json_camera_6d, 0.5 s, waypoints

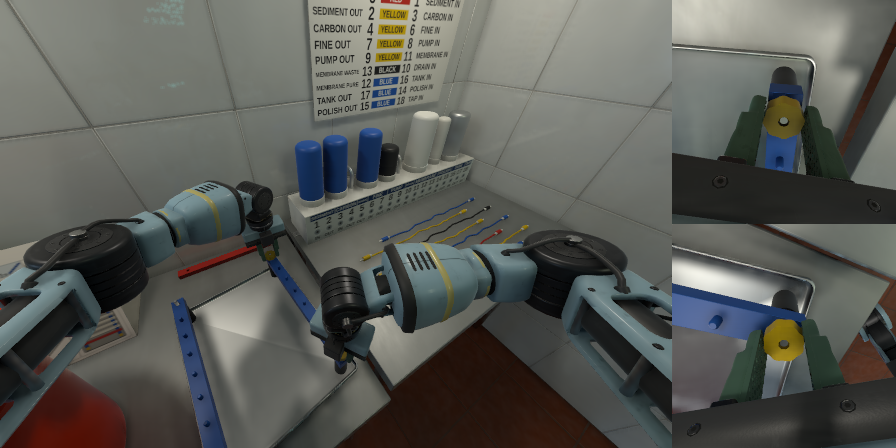R 11 272 478, 0 76 65, 90 28 -33, 31. L -204 94 691, 0 77 64, 87 -31 37, 31. Base. Head 0 40. Camera 615, 0 -77 -64
{"right": {"position": [0.011, 0.272, 0.478], "rotation": [0.431, -0.582, 0.690, 0.903, 0.278, -0.329], "gripper": 0.031}, "left": {"position": [-0.204, 0.094, 0.691], "rotation": [-0.488, -0.554, 0.675, 0.873, -0.314, 0.373], "gripper": 0.031}, "base": [0.000, 0.000, 0.000], "head": [0.001, 0.697]}

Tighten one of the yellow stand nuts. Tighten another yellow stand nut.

{"right": {"position": [0.011, 0.271, 0.478], "rotation": [0.910, -0.267, 0.318, 0.416, 0.588, -0.694], "gripper": 0.046}, "left": {"position": [-0.204, 0.094, 0.691], "rotation": [0.173, -0.626, 0.761, 0.985, 0.109, -0.134], "gripper": 0.022}, "base": [0.000, 0.000, 0.000], "head": [0.002, 0.697]}
